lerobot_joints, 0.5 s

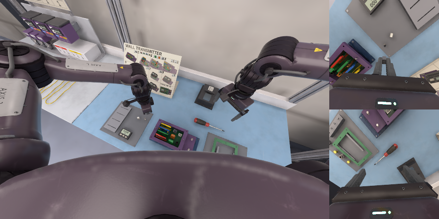R joints 136 62 -139 126 -73 11 -154, 385 -289 233, 0 0 -100, 87 50 0, 110. L joints 94 28 -116 102 -66 -2 92, 440 104 109, 1 0 -100, 94 33 1, 11. Torso joints 865. Base. Head 0 60. Camera 122 -1 692, 49 0 -87, 0 -100 0
{"right_j1.pos": 135.6, "right_j2.pos": 62.4, "right_j3.pos": -139.5, "right_j4.pos": 125.5, "right_j5.pos": -72.8, "right_j6.pos": 11.4, "right_j7.pos": -153.7, "right_grip.pos": 100, "left_j1.pos": 94.4, "left_j2.pos": 28.0, "left_j3.pos": -115.9, "left_j4.pos": 102.4, "left_j5.pos": -65.7, "left_j6.pos": -1.8, "left_j7.pos": 92.3, "left_grip.pos": 10, "t1.pos": 864.6, "forward.pos": 0.0, "left.pos": 0.0, "turn_left.pos": 0.0, "pan.pos": 0.1, "tilt.pos": 60.2}

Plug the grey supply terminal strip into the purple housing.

{"right_j1.pos": 135.5, "right_j2.pos": 62.4, "right_j3.pos": -139.5, "right_j4.pos": 125.5, "right_j5.pos": -72.7, "right_j6.pos": 11.2, "right_j7.pos": -153.6, "right_grip.pos": 100, "left_j1.pos": 96.9, "left_j2.pos": 11.8, "left_j3.pos": -111.7, "left_j4.pos": 106.7, "left_j5.pos": -68.8, "left_j6.pos": 0.6, "left_j7.pos": 87.1, "left_grip.pos": 0, "t1.pos": 865.5, "forward.pos": -0.3, "left.pos": -0.1, "turn_left.pos": 0.0, "pan.pos": 0.1, "tilt.pos": 60.2}
